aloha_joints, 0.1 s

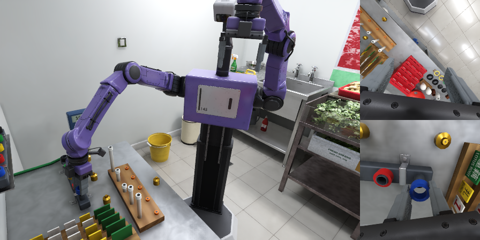R joints 120 25 2 66 -5 -55 26, 613 -436 89, 10 -4 -99, 35 94 0, 34. L joints 159 -5 30 45 57 -151 90, 461 73 581, 0 0 -100, 0 100 0, 94. Torso joints 812. Base. Camera 1106 76 704, -87 -23 -44, -28 96 4
[2.776, -0.095, 0.518, 0.783, 0.991, -2.644, 1.572, 1.00, 2.099, 0.437, 0.034, 1.155, -0.081, -0.960, 0.448, 0.37, 0.812, 0.000, 0.000, 0.000]

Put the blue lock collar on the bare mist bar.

[2.773, -0.096, 0.517, 0.780, 0.992, -2.646, 1.573, 1.00, 2.156, 0.416, -0.029, 1.324, -0.190, -0.667, 0.416, 0.33, 0.812, 0.000, 0.000, 0.000]
